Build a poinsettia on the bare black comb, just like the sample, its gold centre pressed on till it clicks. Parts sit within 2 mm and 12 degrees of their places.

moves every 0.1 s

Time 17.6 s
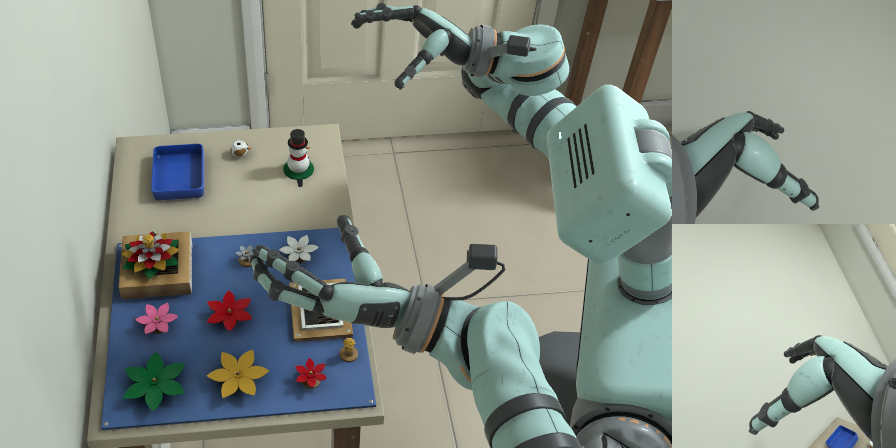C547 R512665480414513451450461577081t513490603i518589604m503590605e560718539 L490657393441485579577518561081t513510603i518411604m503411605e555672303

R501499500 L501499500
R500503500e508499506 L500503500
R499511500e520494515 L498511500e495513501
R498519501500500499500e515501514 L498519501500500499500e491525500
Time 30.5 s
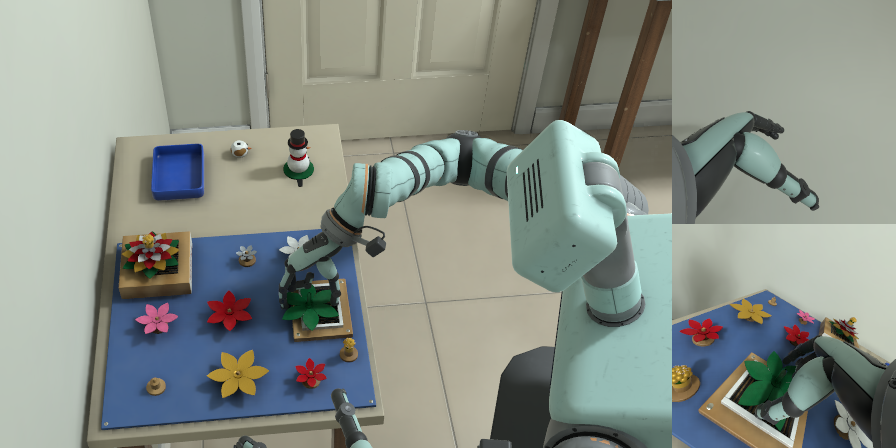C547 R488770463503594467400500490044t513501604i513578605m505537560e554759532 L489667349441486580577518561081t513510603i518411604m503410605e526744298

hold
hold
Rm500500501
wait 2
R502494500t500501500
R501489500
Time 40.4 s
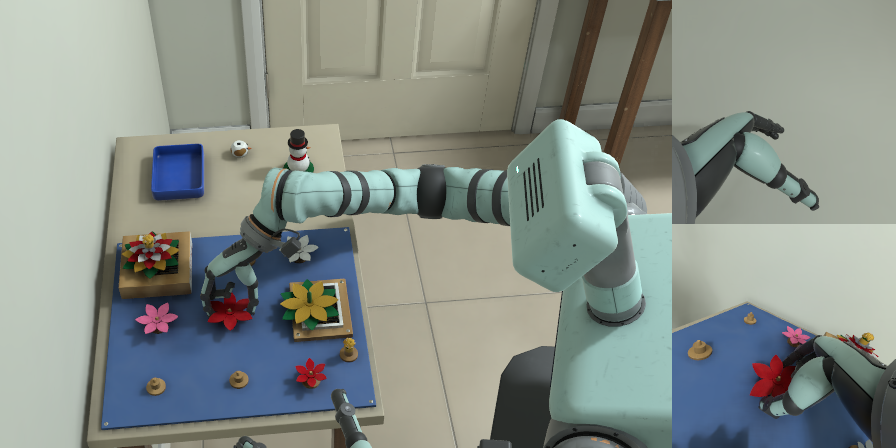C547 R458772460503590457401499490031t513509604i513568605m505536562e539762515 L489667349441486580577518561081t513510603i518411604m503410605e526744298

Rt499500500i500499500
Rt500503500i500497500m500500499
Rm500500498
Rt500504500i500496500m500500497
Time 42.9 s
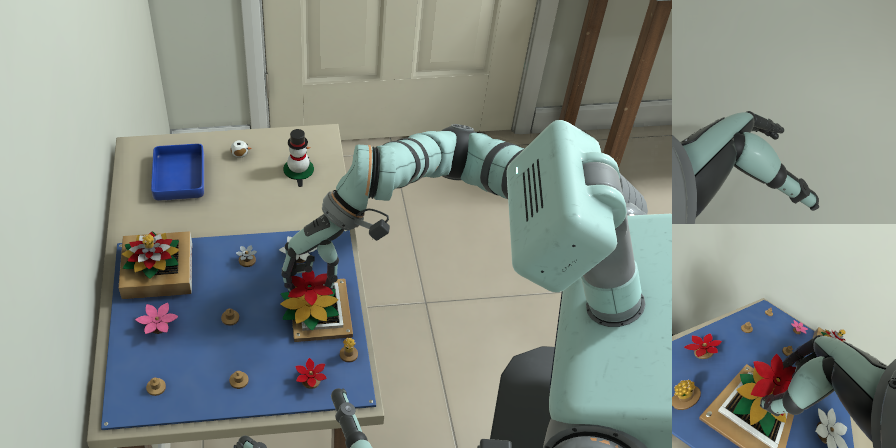C547 R488761463502595469401499489028t513511604i513566605m505537559e550755532 L490667349441486580577518561081t513510603i518411604m503410605e526744298

R501506500502501499500
R501508500
R501509500
R501509500
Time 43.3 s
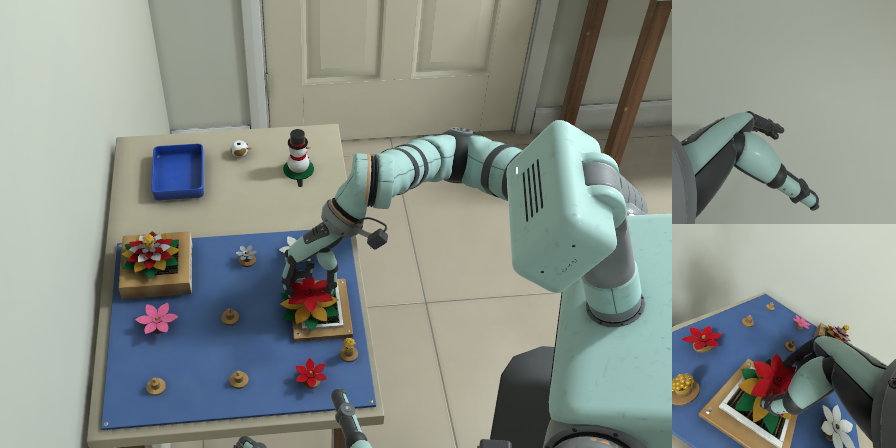C547 R488765463503596471400500490028t513511604i513566605m505537559e551757531 L489667349441486580577518561081t513510603i518411604m503410605e526744298

R501506500
R502503500
hold
R501499501
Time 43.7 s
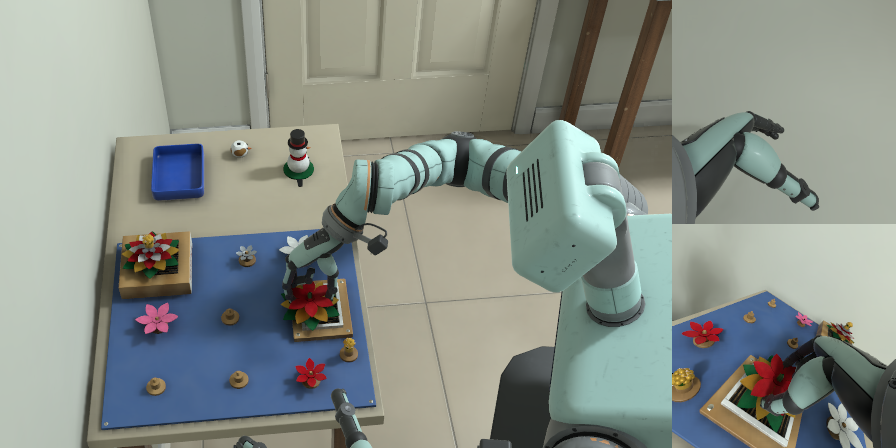C547 R488768463503596471400500490028t513511604i513566605m505537559e552758531 L490667349441486580577518561081t513510603i518411604m503410605e526744298

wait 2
Rt500502500
Rt500501500i500499500
Rt500499500i500501500
Rt500499500i500502500
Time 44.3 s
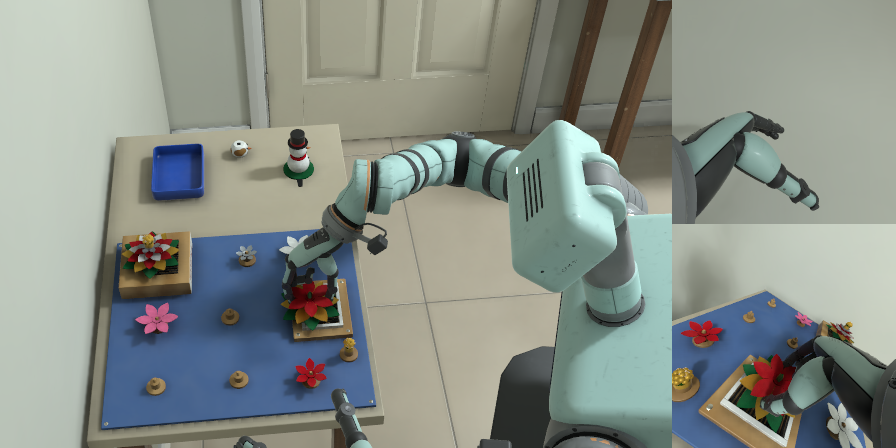C547 R488768463503596471400500490029t513510604i513567605m505537559e552758531 L490667349441486580577518561081t513510603i518411604m503410605e526744298

Rt500498500i500502500
Rt500497500i500502500
Rt500496500i500504500
Rt500498500i500504500m500500501
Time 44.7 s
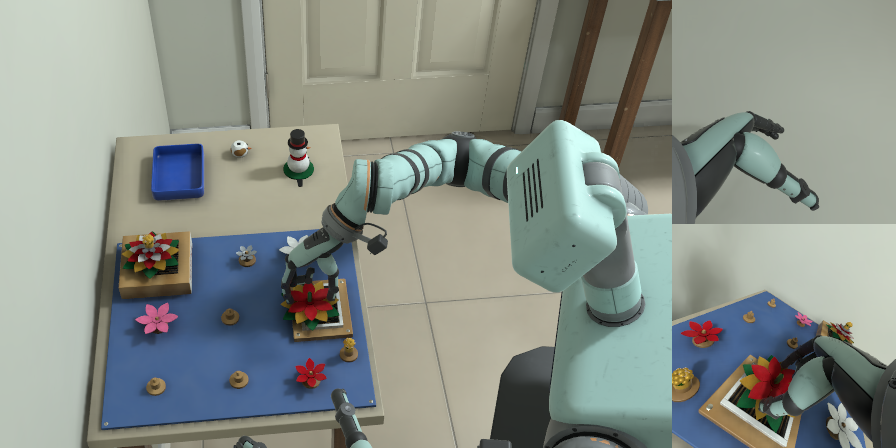C547 R488768463503596471400500490034t512507604i513570605m505537559e552758531 L489667349441486580577518561081t513510603i518411604m503410605e526744298

Rm500500502
Rm500500503
hold
Rm500500502
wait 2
R501495500t500502500i500498500
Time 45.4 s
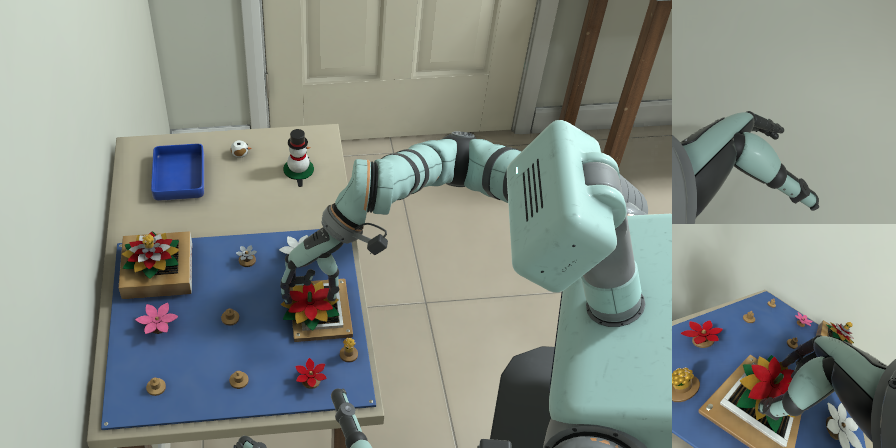C547 R488768463503596471400500490035t512507604i513572605m505536562e552758531 L489667349441486580577518561081t513510603i518411604m503410605e526744298

R501491501t500504500i500497500m500500498
R501485504500503500500t500502500i500499500m500501500
R500482509499507501500t500499500m500500501
R499483520497510501500t500499500m500500501
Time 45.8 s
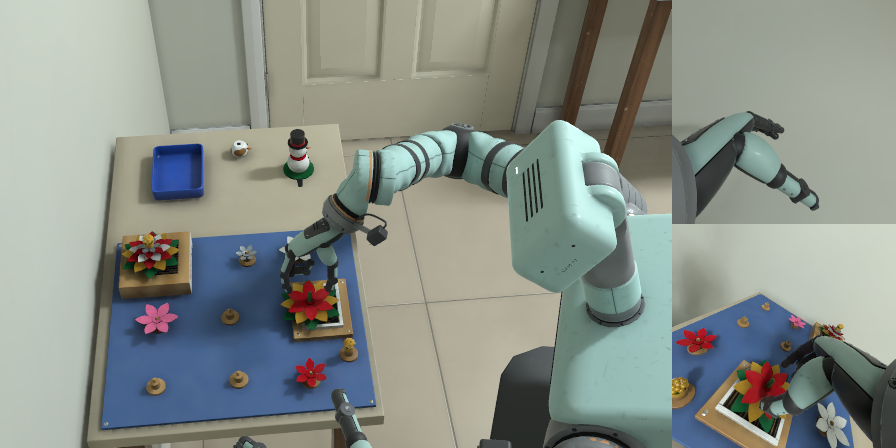C547 R488762465501596470400499495032t513509604i513570605m505537562e551754533 L489667349441486580577518561081t513510603i518411604m503410605e526744298

R497487530496513501500e514497511
R496493535496514501500e518501511
R496498536496515501500e519502511
R496503536496515501500e519505510
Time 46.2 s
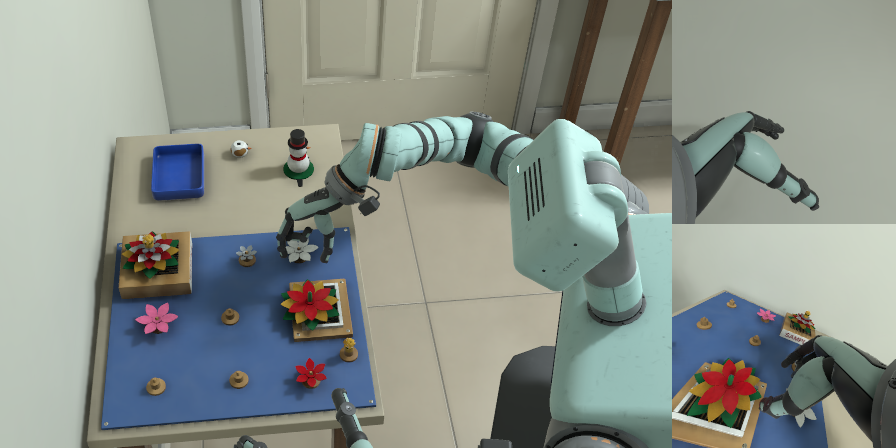C547 R486759479493593465401499516033t512508604i513571605m505537562e559753538 L490667349441486580577518561081t513510603i518411604m503410605e526744298

R496507534497515502500
R498515526497514502500
R499521518497512501500
R500521509498508500500
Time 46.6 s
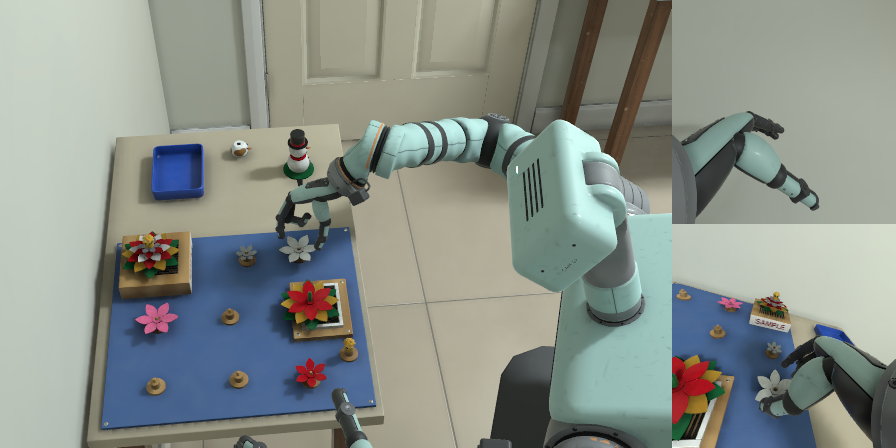C547 R484766491483591462407498537033t512508604i513571605m505537562e567757541 L490667349441486580577518561081t513510603i518411604m503410605e526744298

R501518503499505500500
R501512500
R501505499
hold
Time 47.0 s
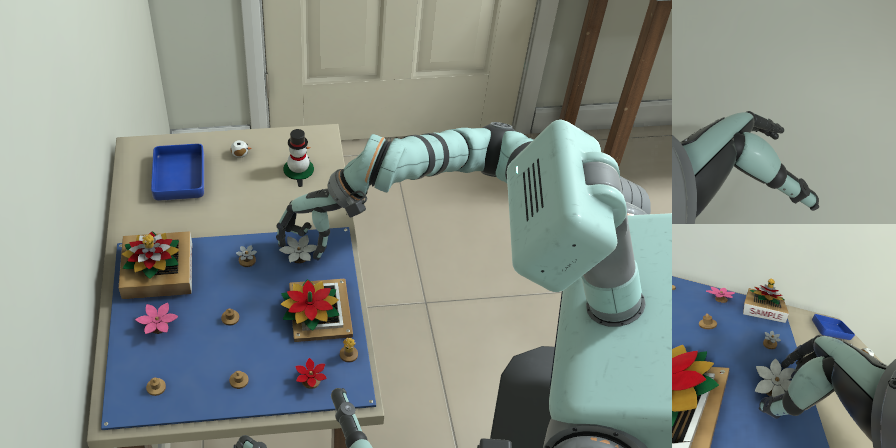C547 R484772492482591462409499541033t512508604i513571605m505537562e569761540 L490667349441486580577518561081t513510603i518411604m503410605e526744298

hold
hold
Rt500505500i500495500
hold
R501499500t500505500
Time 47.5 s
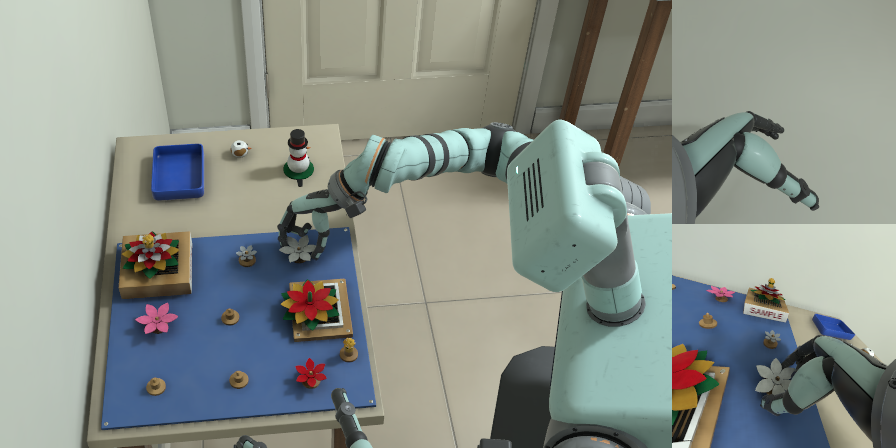C547 R484772491482591462409499541027t513512604i513566605m505537562e569761540 L490667349441486580577518561081t513510603i518411604m503410605e526744298

Rt500504500i500495500
Rt500504500i500495500
Rt500504500
Rt500502500m500500499
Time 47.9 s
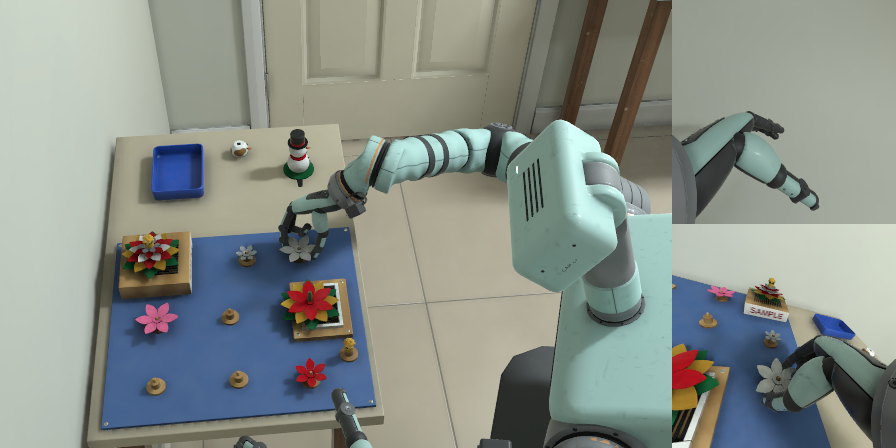C547 R484772491482591462409499541023t513515605i513564606m505537562e569761540 L489667349441486580577518561081t513510603i518411604m503410605e526744298

Rm500500498
Rt500504499i500495499m500500497
hold
R501496500m500500498
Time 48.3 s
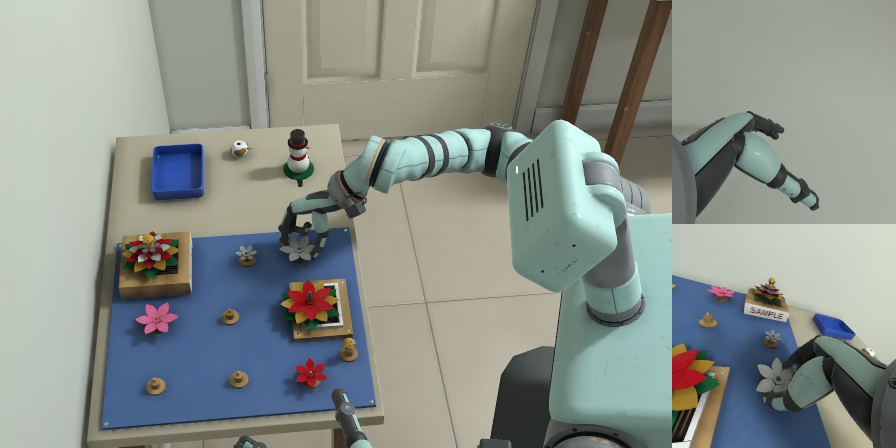C547 R483772491482591462409499541022t513515604i512562605m505537559e569761540 L489667349441486580577518561081t513510603i518411604m503410605e526744298

R501493500
R502487498
R502478495501500500500
R504474485503500499500
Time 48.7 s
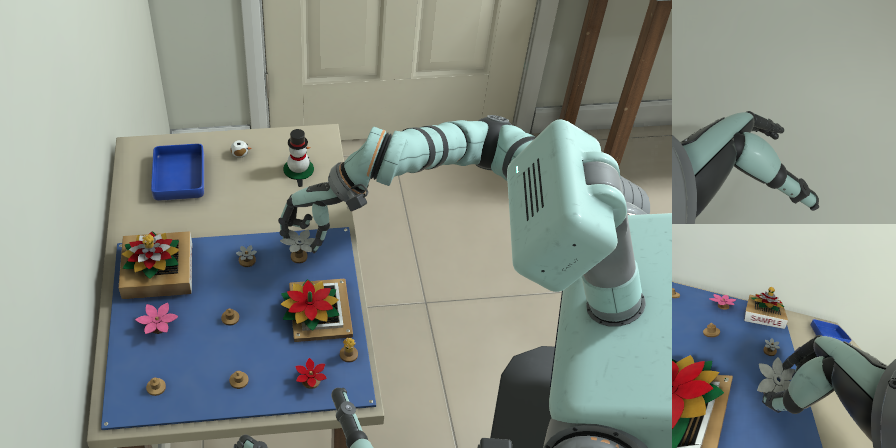C547 R484765489482591463409498541022t513515604i512562605m505537558e567757541 L490667349441486580577518561081t513510603i518411604m503410605e526744298

R506476469504500498500
R508483458505500498500e465485485
R509491454505500498500e464489480
R508497458504500498500
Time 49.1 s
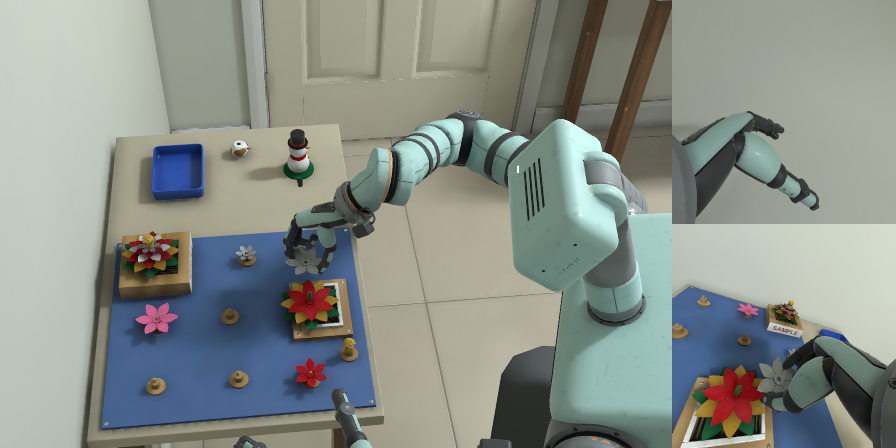C547 R487760471485594470409498541022t513515604i512562605m505537558e553750535 L489667349441486579577518561081t513510603i518411604m503410605e526744298

R507499467
R506499478501499499500
R504499489501499499500
R502499496
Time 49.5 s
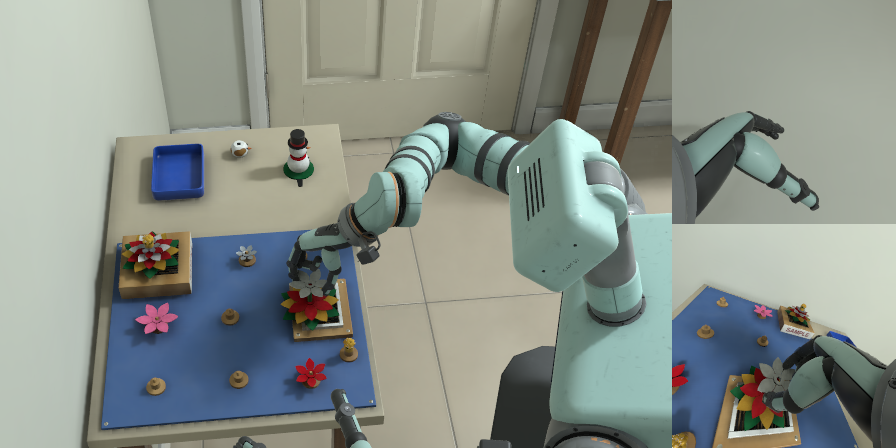C547 R489760463486595473409498540022t513515604i512562605m505537558e545747530 L489667349441486579577518561081t513510603i518411604m503410605e526744298

hold
hold
R501502500502500499500
R500505500504500498500
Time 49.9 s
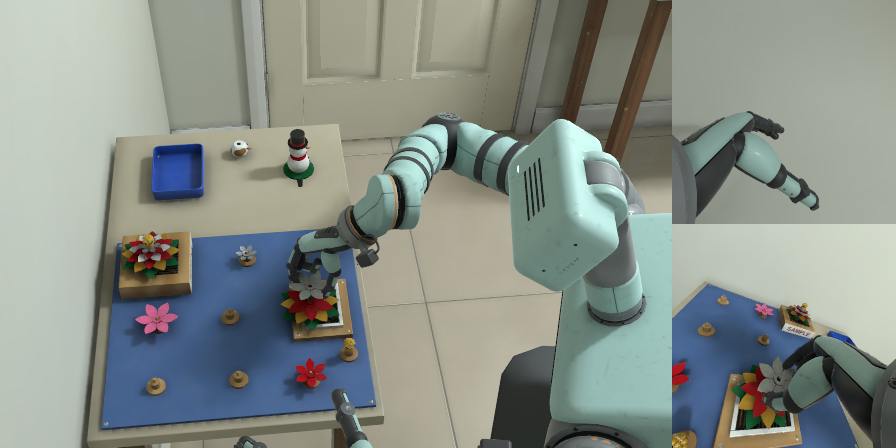C547 R489762463487596475408499540022t513515604i512562605m505537558e544746529 L490667349441486580577518561081t513510603i518411604m503410605e526744298

R500509500504500498500
R501511500
R501508500501500499500
R501504500
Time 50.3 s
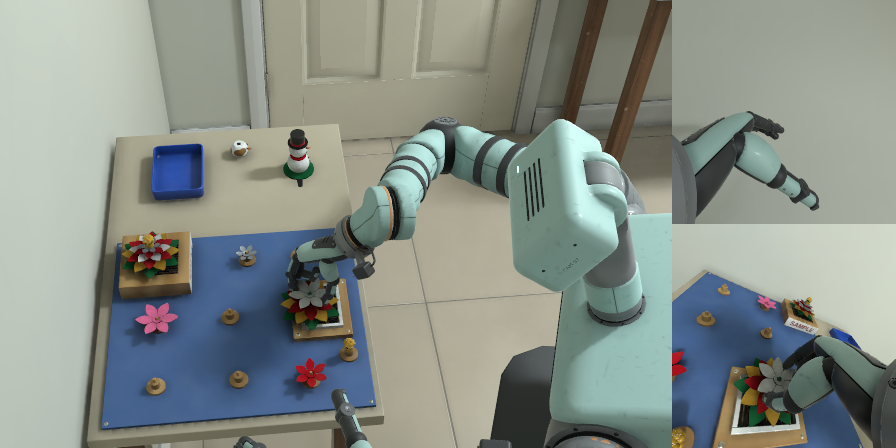C547 R488766463490597478408499540022t513515604i512562605m505537558e544748528 L489667349441486580577518561081t513510603i518411604m503410605e526744298

hold
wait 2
Rt500502500i501498500
Rt500499500i500499500
Ri500501500
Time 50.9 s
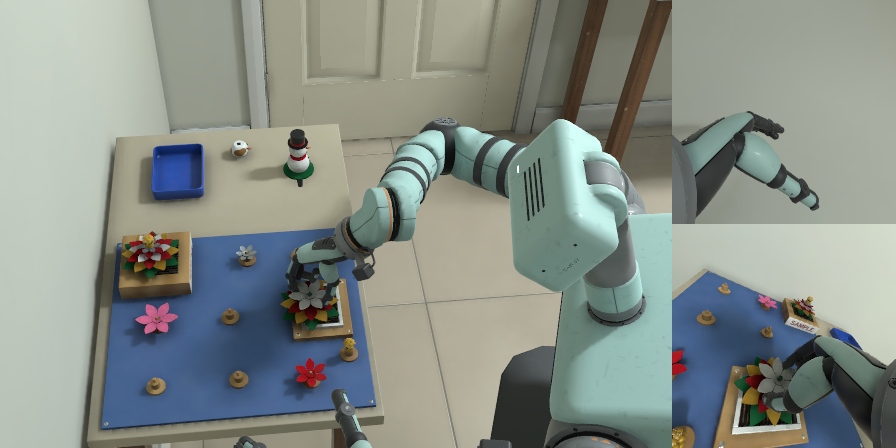C547 R488766463490597478408499540023t513515604i513562605m505537558e544748528 L489667349441486580577518561081t513510603i518411604m503410605e526744298

Rt500498500i500502500
Rt500498500i500503500
Rt500497500i500503500
Rt500497500i500504500
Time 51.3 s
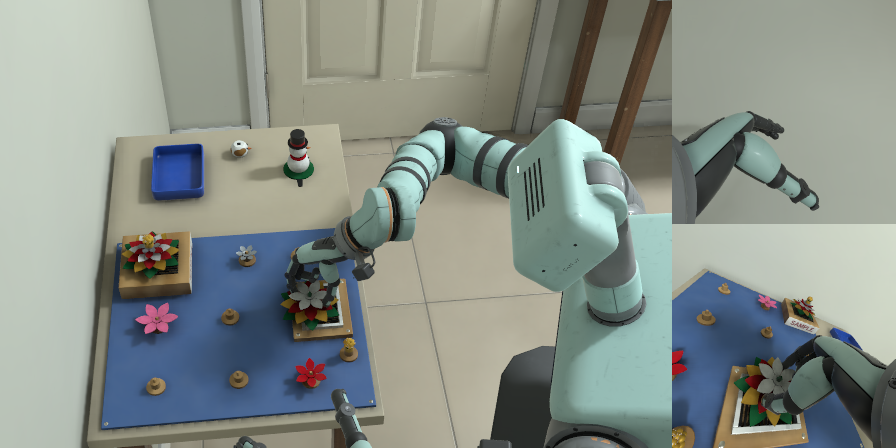C547 R488766463490597478408499540026t512512604i512565605m505537558e544748528 L489667349441486580577518561081t513510603i518411604m503410605e526744298

Rm500500502
Rm500500503
Rm500500503
hold
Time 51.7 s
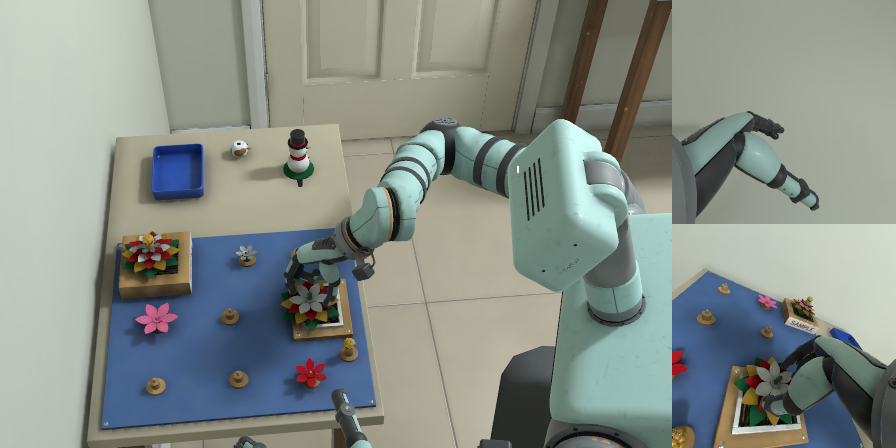C547 R488766463490597478408499540030t512510604i512568605m505537562e544748528 L489667349441486580577518561081t513510603i518411604m503410605e526744298

Rm500500501
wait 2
R502495500t500503500i500497500
R502491500499499500500t500504500i500496500m500500499
R501487495498496501500t500503500i500498500m500500501
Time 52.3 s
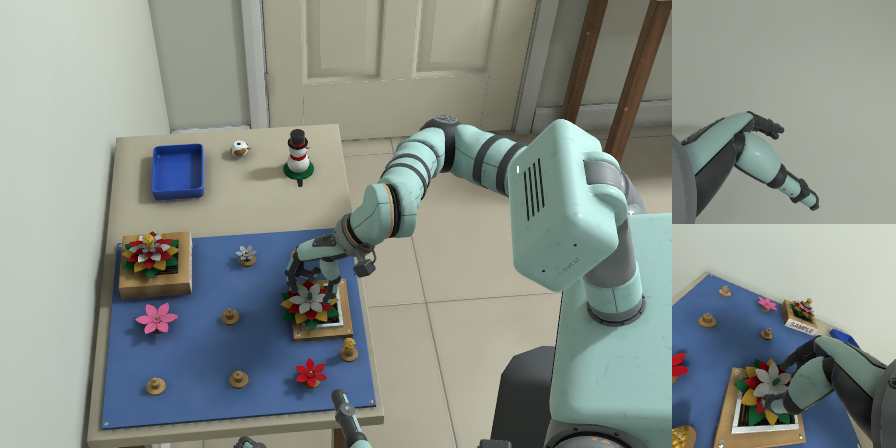C547 R489764462490597477408500539026t513513604i512565605m505537562e543747528 L489667349441486580577518561081t513510603i518411604m503410605e526744298

R501484488498492501500t500500501i500501500
R502486478497489501500t500499500m500500501e491506489
R502490470495487501500
R502494465494486501500
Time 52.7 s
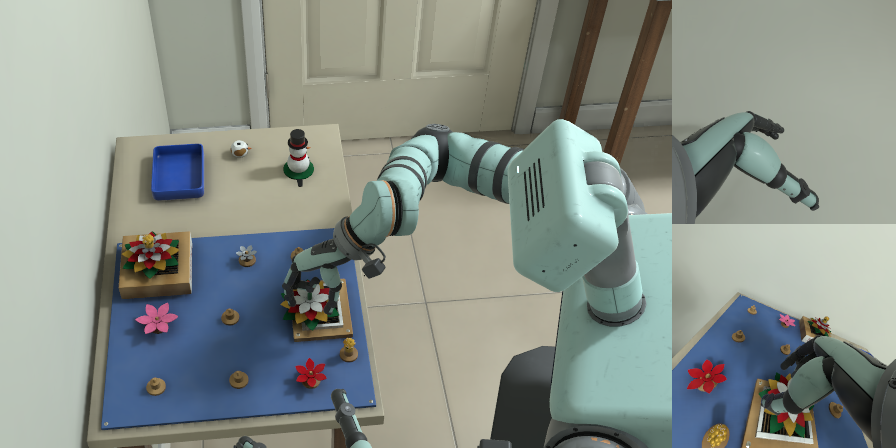C547 R489759451493595470402500522027t512512604i512567605m505536563e540748524 L489667349441486579577518561081t513510603i518411604m503410605e526744298

R502497464494486501500
R502502465495486501500
R502507467495486502500
R501515474494486502500e503532482
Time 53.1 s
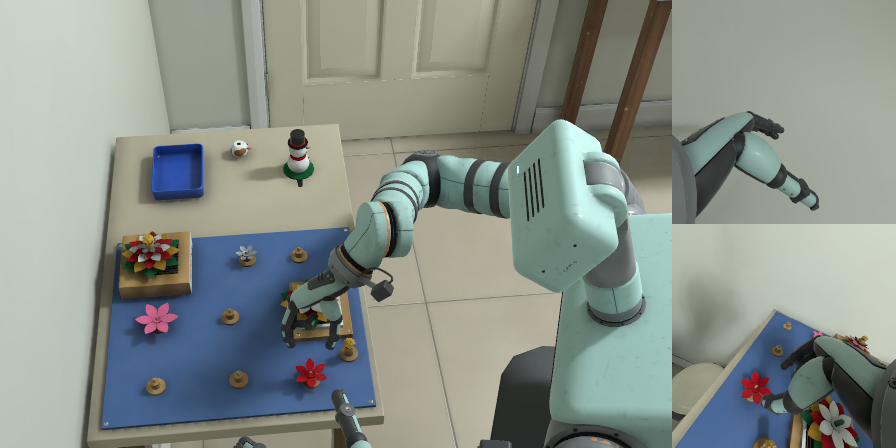C547 R489762435499593462400499500027t512512604i512567605m505536563e536755515 L489667349441486579577518561081t513510603i518411604m503410605e526744298

R501521482495488501500e509535487
R502522491496492501500
R502518498498496501500
R501511500
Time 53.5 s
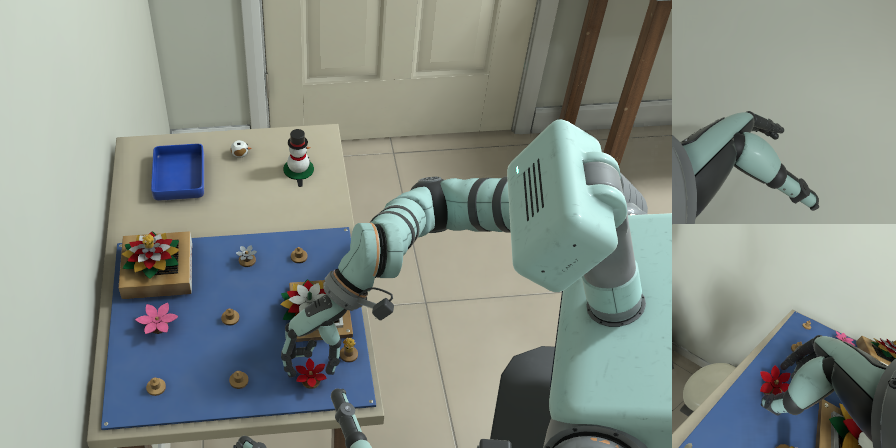C547 R490771432503591458401498490027t512512604i512567605m505536563e540767512 L490667349441486580577518561081t513510603i518411604m503410605e526744298

R501504500
hold
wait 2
R502499501t500505500i500495500
hold
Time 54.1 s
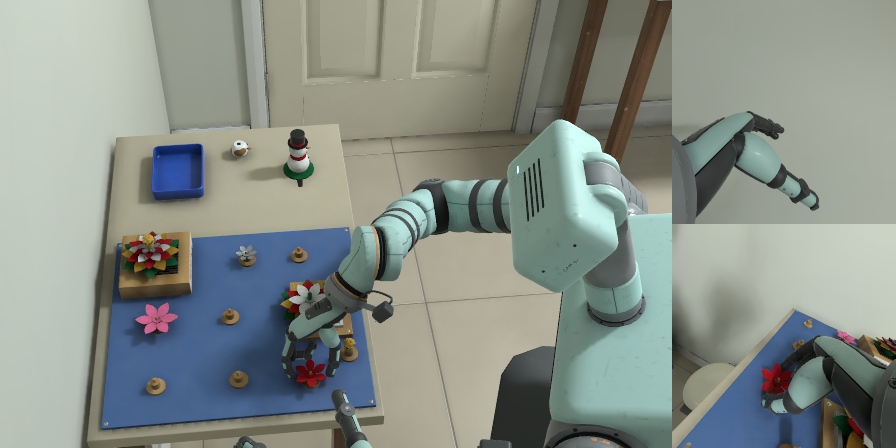C547 R490772432503591458401498490026t512513604i512566605m505536563e541768512 L489667349441486580577518561081t513510603i518411604m503410605e526744298

Rt500505500i500495500
Rt500504500i500495500
Rt500504500
Rt500501500
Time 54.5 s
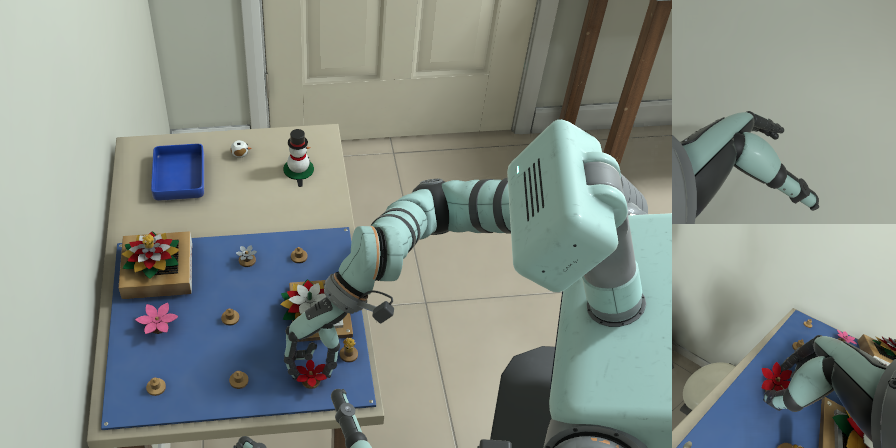C547 R490772432503591458401498490018t513518604i512560605m505536563e541768512 L489667349441486580577518561081t513510603i518411604m503410605e526744298

Rt500502499m500500498
Rt500504499i500496499m500500497
hold
Rm500500498
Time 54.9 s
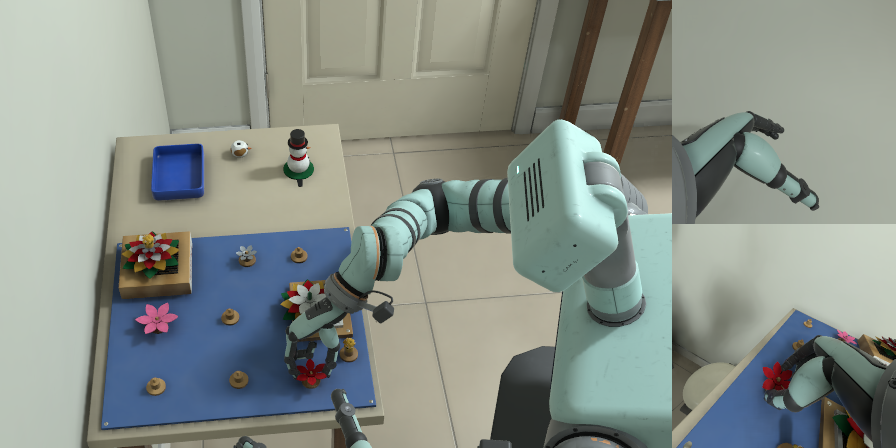C547 R490772432503591458401498490017t513519604i512559605m505537560e541768512 L489667349441486580577518561081t513510603i518411604m503410605e526744298

R501497501i501497500m500500498
R501494501
R501489501
R501481503
